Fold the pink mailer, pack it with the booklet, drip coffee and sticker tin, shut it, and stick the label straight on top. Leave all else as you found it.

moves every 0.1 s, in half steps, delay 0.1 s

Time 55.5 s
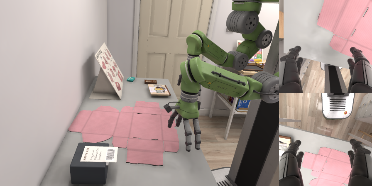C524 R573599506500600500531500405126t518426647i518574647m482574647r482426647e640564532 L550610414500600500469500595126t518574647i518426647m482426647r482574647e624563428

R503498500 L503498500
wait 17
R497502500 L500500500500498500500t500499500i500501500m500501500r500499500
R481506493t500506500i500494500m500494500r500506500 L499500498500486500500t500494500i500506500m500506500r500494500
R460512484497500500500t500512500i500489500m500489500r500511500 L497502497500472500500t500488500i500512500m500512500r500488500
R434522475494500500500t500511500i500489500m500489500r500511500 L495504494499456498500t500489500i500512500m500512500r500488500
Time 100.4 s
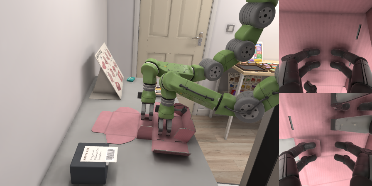C524 R519632472499599486493486401043t518470630i518530630m482530630r482469631e594570498 L538635453499600501493501400024t518520630i518479630m482480631r482520630e608580421

R500500503r500501500
R502474514r500501501
R499454530r500501501
R499448545
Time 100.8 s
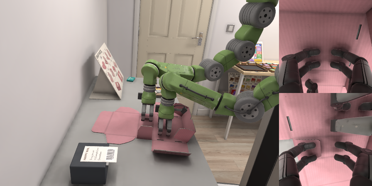C524 R519628474499599486493486401044t518470630i518530630m482530630r482469630e595569499 L538635453499600501493501400024t518520630i518480630m482480631r482520631e608580421

R503456556
R502462561 Lr500504503
R509462563
R519456565r500500499
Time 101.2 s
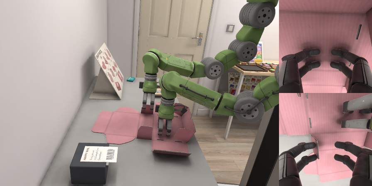C524 R520619486499599486493486401044t518470630i518530630m482530630r482470631e597568504 L538635453499600501493501400024t518520630i518480630m482480631r482520630e608580421

R520464551
R509482523
hold
Li500489507
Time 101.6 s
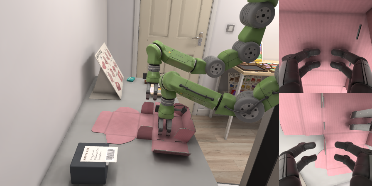C524 R524613494498599486493486401044t518470630i518530630m482530630r482470630e599568506 L538635453499600501493501400024t518520630i518480630m482480631r482520630e608580421

R499502498
R506502510504500499500
R519502531509500498500 Lr500504504
R535504554514500498500
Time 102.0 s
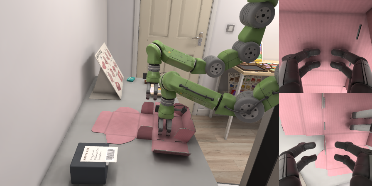C524 R525613496499599488493488401044t518470630i518530630m482530630r482470630e601568507 L538635453499600501493501400024t518520630i518480630m482480631r482520630e608580421

R552506574517500499500
R563516583517500499500 Lt500503503
R569534581512500498500e567514514
R565552573e569518513
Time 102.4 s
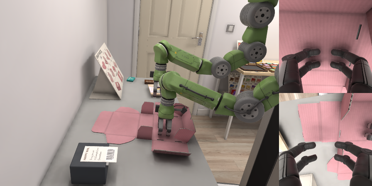C524 R537615512499600499493499400044t518470630i518530630m482530630r482470630e614570509 L538635453499600501493501400024t518520630i518480630m482480631r482520630e608580421

R559566566500500497500 Lm500497502
R544568549496500498500 Li500488507
R523562527494500500500
R509550511493500501500
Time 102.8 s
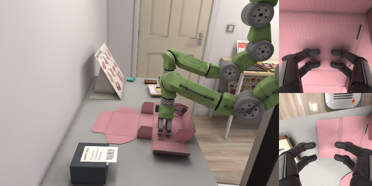C524 R549628524500600497493497400044t518470630i518530630m482530630r482470630e624575511 L538635453499600501493501400024t518520630i518480630m482480631r482520631e608580421

R501536502492500499500
R498524494493500501500
R497510487
R497502484500500500500
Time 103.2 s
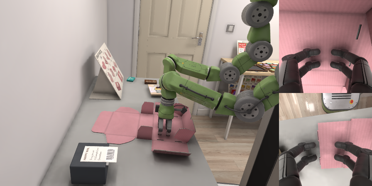C524 R550635524500600492493492401044t518470630i518530630m482530630r482470630e624577511 L538635453499600501493501400024t518520630i518480630m482480631r482520631e608580421

R499502483
R497498487497500500500 Li500488508
R496492493494500500500
R497486497487500500500 Lm500498502r500503504
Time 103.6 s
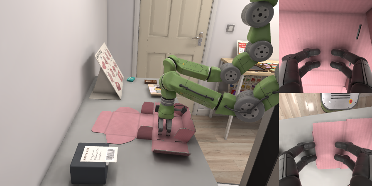C524 R550635521500600491493491401046t518468631i518530630m482530630r482468630e624577511 L538635453499600501493501400024t518520630i518480630m482480631r482520631e608580421

R497482497477500501500t500503499r500502500
R497478497473500502500t500504499
R498474494472500501500r500503500
R498474491473500499500t500505499r500504500
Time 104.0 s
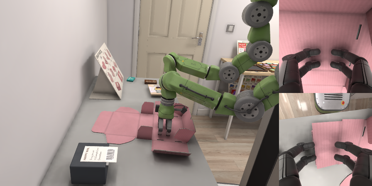C524 R550630521498597475493475403046t518467631i518530630m482530630r482468631e623575513 L538635454499600501493501400024t518520630i518480631m482480631r482521631e608580421

R497474487474500501500t500506499 Li500487507
R496474483479500500500r500505500 Lt500502502r500503503
R496474477486500499500t500507498
R495476470r500505500
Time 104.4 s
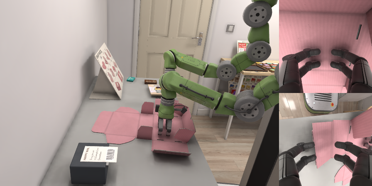C524 R549624520497592460493460408046t518468631i518530630m482530630r482468631e621574515 L538635454499600501493501400024t518520630i518480631m482480631r482521631e608580421

R496480464t500507498r500505500
R496488459500500500500 Lr500502503
R495496457506500498500t500501500 Li500486507
R496502456510498497500t500498502
